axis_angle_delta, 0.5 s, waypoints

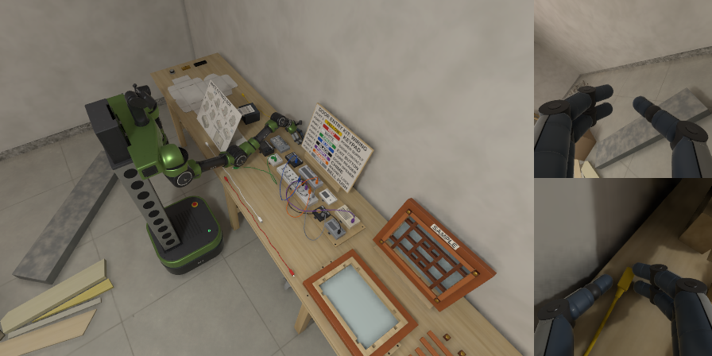R 888 -185 20, 36 -61 -70, -75 -64 17, 22, tips 0 -20 145, 12 19 147, -12 19 147. L 13 767 87, -77 59 -25, 55 42 -72, 22, tips 0 20 145, 12 -20 147, -12 -19 147. Base. Camera -28 -1220 1360, 33 52 -79, 85 -53 0

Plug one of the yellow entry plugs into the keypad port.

right position: 0.0 -0.2 -0.3; rotation: 0.84 0.52 -0.19 0.2; gripper: 1.1; thumb: 0.0 0.6 0.0; index: 0.0 -0.7 0.0; middle: 0.0 -0.5 0.0
left position: 0.1 0.0 0.0; rotation: -0.38 0.92 -0.10 0.1; gripper: 2.2; thumb: 0.0 -0.1 0.0; index: 0.0 -0.1 0.0; middle: 0.0 -0.1 0.0
base: 0.0 0.0 0.0
